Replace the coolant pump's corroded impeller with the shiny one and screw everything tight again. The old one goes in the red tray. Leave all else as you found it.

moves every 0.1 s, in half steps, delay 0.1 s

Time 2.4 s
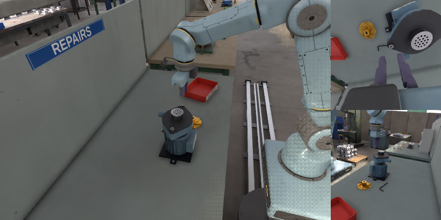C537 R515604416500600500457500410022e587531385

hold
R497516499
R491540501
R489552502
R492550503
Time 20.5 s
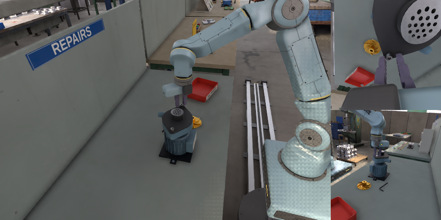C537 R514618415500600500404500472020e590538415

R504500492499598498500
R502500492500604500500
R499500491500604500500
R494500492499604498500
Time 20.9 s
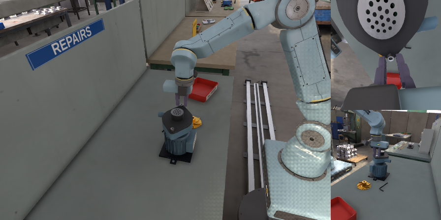C537 R514618413499600500411499547020e589535408

R493500493499604498500
R494498495501606497500e490498482
R492500496501604497500
R490502500500604500500
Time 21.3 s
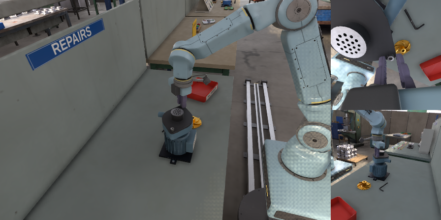C537 R513618412500600500462500592020e587535405

R492500498500604500500
R493498500499604498500
R489500502499604498500
R491502504500606500500
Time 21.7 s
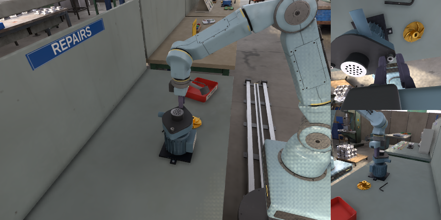C537 R511618412500600500548500588020e584535399

R495502506500606500500
R496500508499608498500
R496500508499608498500e492502491
R498500508499610498500
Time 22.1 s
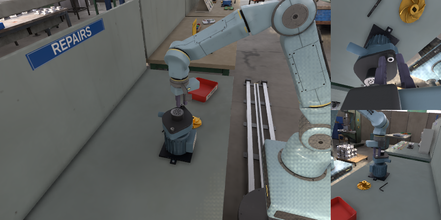C537 R510618413500600500597500525020e582535396

R500500510499608498500
R501500509500608500500
R504500509502608499500
R506500508499610498500
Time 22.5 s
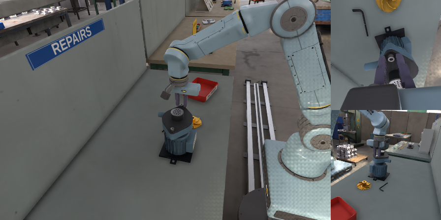C537 R510618415500600500583500445020e581535392

R506500505500608500500
R508500504500608500500
R509500499500606500500
R508500497500600500488e503496486
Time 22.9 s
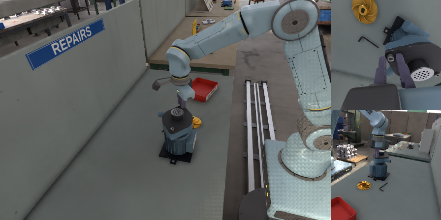C537 R512618416500600500517500401020e580535388

R504498495500564500500
R502500496500520500500
R499500498500464500500
R497500499500416500500
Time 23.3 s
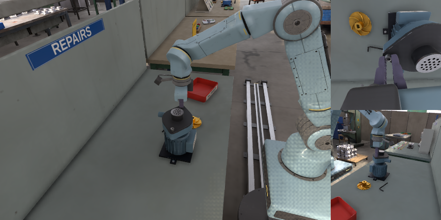C537 R512618415500600500492500400011e581534387

R496500501500396500497
R497500499500396500497
R496500498500394500497
R498500497500392500504
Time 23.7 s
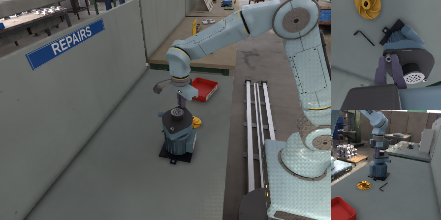C537 R511618415500600500571500430011e581534391

R498500497501394502500
R499500498501394502500
R501500497500394500500
R501500497500394500500
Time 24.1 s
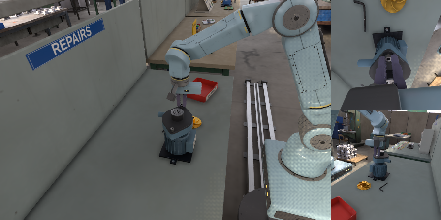C537 R511618414500600500600500493011e582534394

R501500497501394502500
R502500499501394502500e510502522
R502500499501394502500
R502500499501394502500
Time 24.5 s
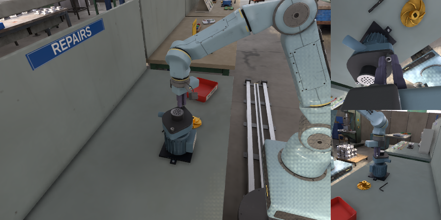C537 R511618413500600500574500567011e584535398

R504500499501394502500
R503500501501394502500
R504500502501394502500
R504500502501394502500
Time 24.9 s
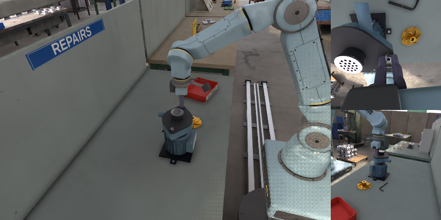C537 R512618413501600500502500600010e585535402

R504500502499394503500
R502500503499394503500
R502500503501396502500
R502500506501394502500e509506530
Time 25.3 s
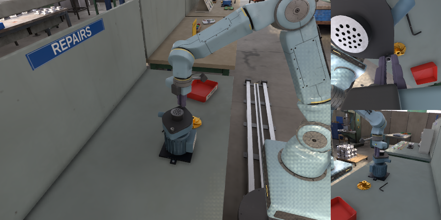C537 R513618413500600500423500563011e587536407

R502500506499394503500
R501500504499392503500
R499500506501394502500
R499500506501396502500
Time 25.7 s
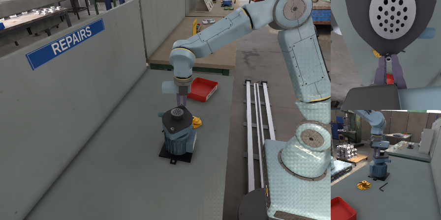C537 R513618414500600500400500497011e589537412

R499498506501418502500
R499498503500460500500
hold
hold
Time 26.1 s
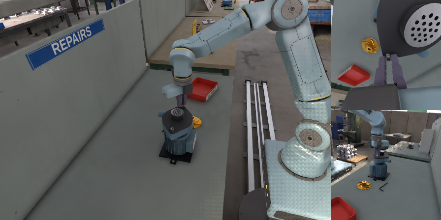C537 R513618415500600500412500452011e589538416

R501500502500500500510
R503500501500508500509
R506500498500544500500
R508500494500582500500
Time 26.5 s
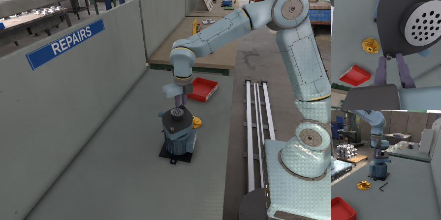C537 R514618415500600500407500464020e590538415

R506500491499602498500
R500500490499604498500
R497500492500602500500e495494479
R497500492500604500500
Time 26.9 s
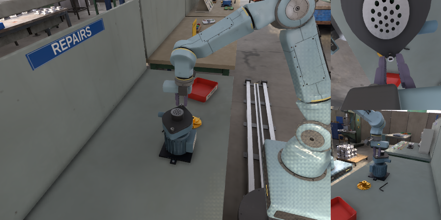C537 R514618413500600500408500540020e589535409

R496500493499606498500
R493500493499604498500
R492500496500604500500
R491500497500604500500
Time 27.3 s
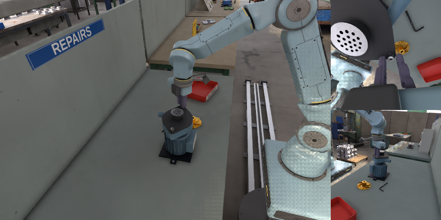C537 R513618412500600500465500593020e587535404

R492500498499604498500
R491500501499602498500
R491500501501604497500
R492500503499608498500
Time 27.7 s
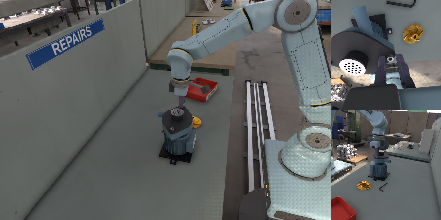C537 R511617412500600500532500595020e585535400

R492502506499608498500e490502492
R494500509500608500500
R494500509500608500500
R498500508499610498500
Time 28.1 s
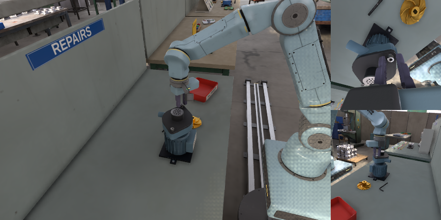C537 R510617413500600500595500531020e582535396

R500500510499610498500
R501500509500610500500
R503500508500610500500
R506500508499608498500
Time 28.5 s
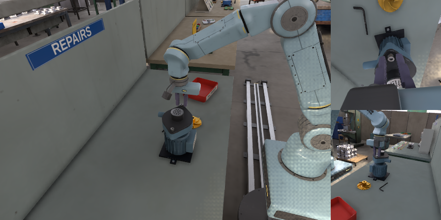C537 R510617415500600500587500450020e581535392

R507500507499608498500
R508500504500606500500e501498487
R507500500500606500500e503498486
R508500497500594500488
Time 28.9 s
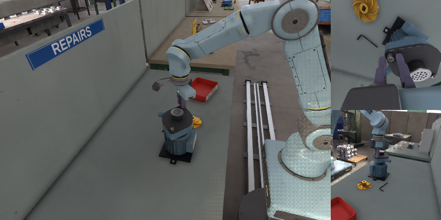C537 R511618416500600500523500403020e581534389

R504500495500558500500
R501500497500508500500
R499500498500452500500
R497500499500412500500
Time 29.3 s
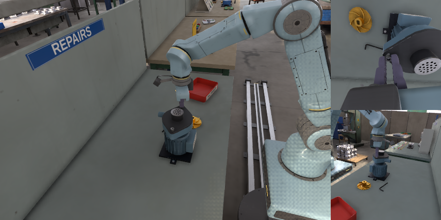C537 R512617415500600500514500401011e581534388

R496500498500396500497
R496500498500394500497
R498500497500392500497
R498500497501392502497
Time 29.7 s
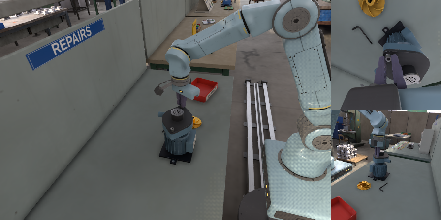C537 R511617415500600500581500441011e581534392

R498500497501394502497
R499500496500394500504
R501500497500394500500
R501500497501392502500e509500523
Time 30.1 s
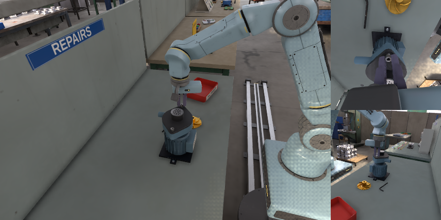C537 R511617413500600500598500518011e583535395

R501500497501396502500
R503500498501394502500
R503500498501394502500
R504500499501394502500
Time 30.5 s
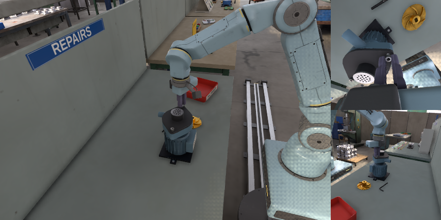C537 R511617413500600500563500578011e584535399

R504500499501394502500
R503500501501394502500
R504500502501394502500
R504500502501394502500
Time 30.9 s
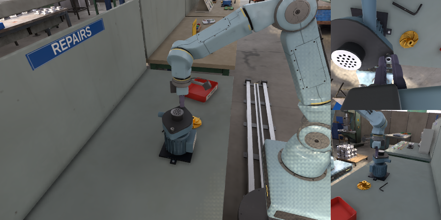C537 R512618413500600500478500598010e586535403

R504500502501394502500
R502500503501394502500
R502500503501392502500e509506530
R502502503498394501500
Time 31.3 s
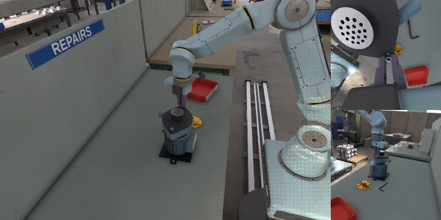C537 R513618413500600501414500551010e588536408

R502502506498394501500
R501500504501394502500
R501500504501394502500
R499500506500394500500
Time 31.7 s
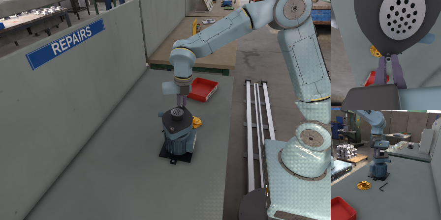C537 R513618414499600501404500474011e589537414

R499498503500424500500
R500496500500472500500
R500496500
hold
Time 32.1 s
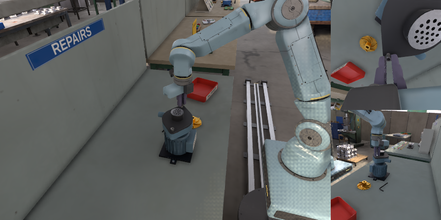C537 R513617415500600500418500443011e589538417

R500500500500500500500
hold
R500500500500500500510
R500502500500500500509
R501502502
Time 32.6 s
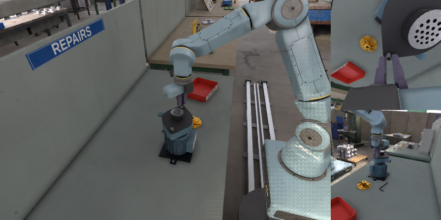C537 R513617415500600500418500443020e589538417

R506496501500520500500
R507486500500546500500
R507478496499574498500
R502472492499594498500
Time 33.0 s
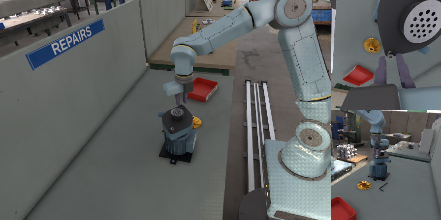C537 R514615415500600500404500472020e591536413

R498472487500602500500
R497478481500602500503e501490470
R493486476499600498500
R490494471499598498500
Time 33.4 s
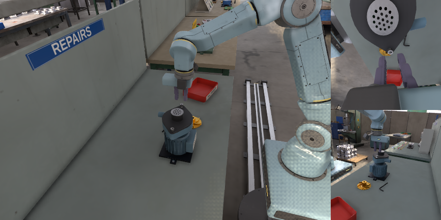C537 R514610411500600500412500547023e591534406

R486498468499596498500
R486498468500594500500
R486500468502594499500
R485500467501594497500
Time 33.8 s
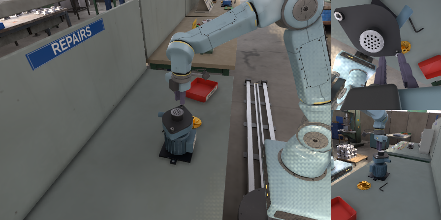C537 R511609404499600500465499594023e588533400

R483502471499594498500
R481500472500594500500
R484500472500596500500
R485502474499598498500e483504485
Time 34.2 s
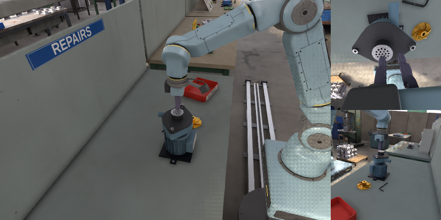C537 R507609397500600501535500594023e584534394

R483500475499600498500
R483500478499598498500
R486500476500598500500
R488500479500596500500
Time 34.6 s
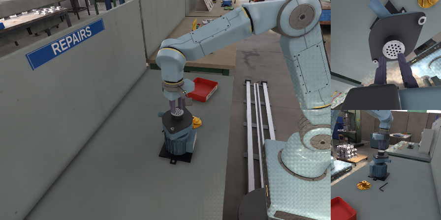C537 R504609393500600500585500552023e581534392

R488500479500598500500
R489502481499600498500
R494502480499598498500
R494500480500598500500
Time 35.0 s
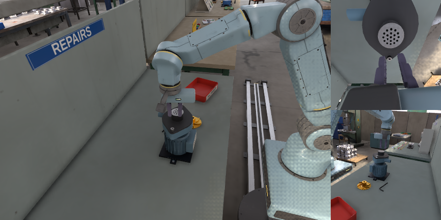C537 R501610388500600500596499470023e578535385

R497502481500596500500e496502483
R499506484500596500500e497502485
R501512487500598500500e498500482
R503518491500600500500
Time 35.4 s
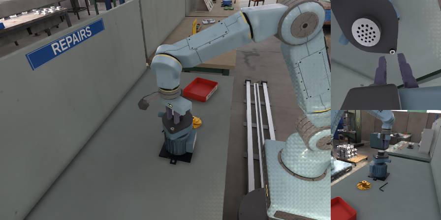C537 R501611384500600500551500414023e578535381

R507522496500596500500
R507524500500582500500
R507524500500562500500
R503526501500534500500
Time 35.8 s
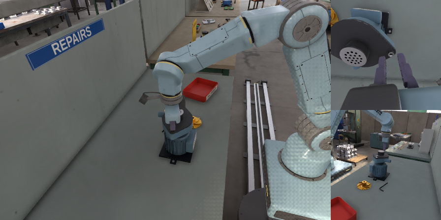C537 R502616384500600500491500400023e577536377

R501520497500514500500
R500512493
R499502491498500501477
hold
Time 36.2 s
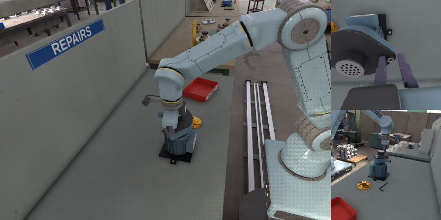C537 R502619382500600500485500401020e576536376

hold
hold
hold
hold
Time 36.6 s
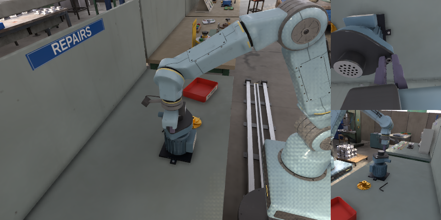C537 R502619382500600499485499401011e576536376

hold
hold
R501500502500500500510
R501500502500500500505
hold
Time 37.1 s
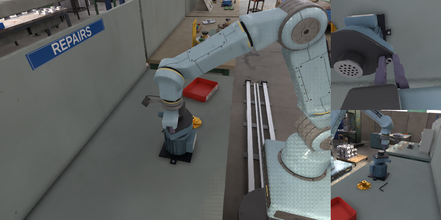C537 R502619382500600499485499401018e576536376

R500500500
hold
hold
R499498498500500500483
hold
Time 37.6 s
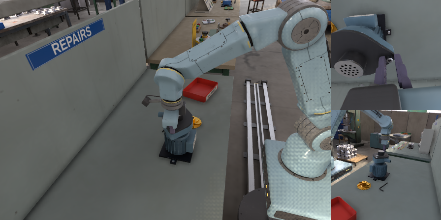C537 R502619382500600499485499401014e576536376

hold
hold
hold
hold
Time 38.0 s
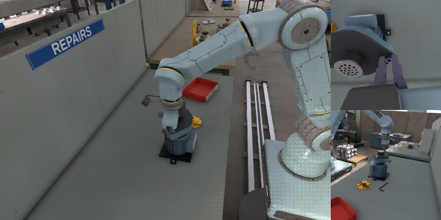C537 R502619382500600499484499401011e576536376

R500500500500488500500
R498502501500474500500
R498502501500468500500
R498502501500464500500
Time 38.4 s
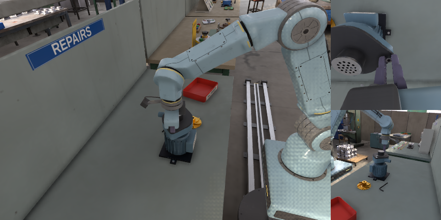C537 R502619382500600500500500400011e576536377

R498502501500456500500
R498502501500444500500
R497502502500424500500
R496502501500406500500
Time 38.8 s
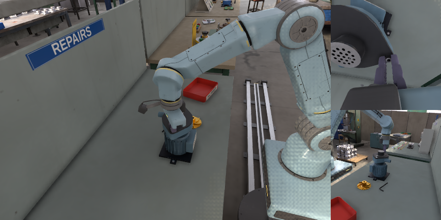C537 R501619382500600499543499410010e576536379

R496502501501396502500
R496502501501394502500e496504527
R494502499500394500500
R494502499500394500500
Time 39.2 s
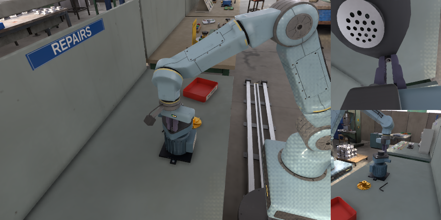C537 R500619382500600499595500468010e575537385

R496502498501396502500
R496502498501394502500
R498502497501392502500
R498502497501394502500
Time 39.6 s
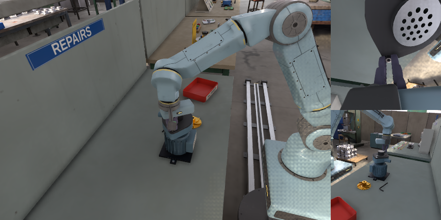C537 R500619380501600500589499546010e574538388

R499502498501394502500
R499502498499394503500e499504527
R501502497499394503500
R502502499499392503500
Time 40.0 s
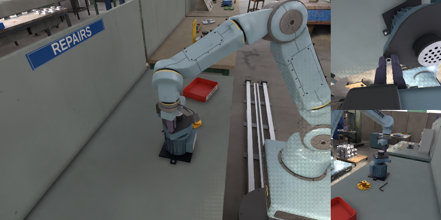C537 R500619380501600500538500592010e574538392

R502500499499392503500
R502500499499396503500
R503500501499394503500
R503500501499394503500e502506532
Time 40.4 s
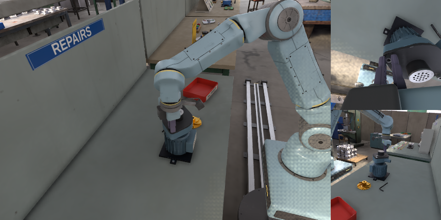C537 R502619379501600500450500587010e575539398

R502500503499394503500
R502500503499394503500
R502500503499394503500
R502500503499392503500
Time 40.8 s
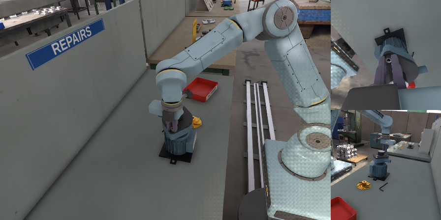C537 R502619380500600500403500524010e575541404

R501500504499394503500
R501500504498396501500e498516536
R501500504498430501500
R501500502498472501500
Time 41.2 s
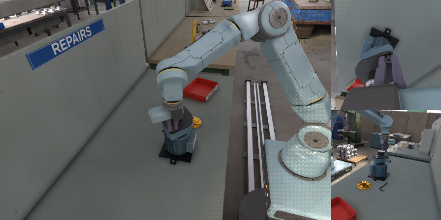C537 R503619381500600500410500456010e574544411

R500500500
hold
R500500500500502500510
hold
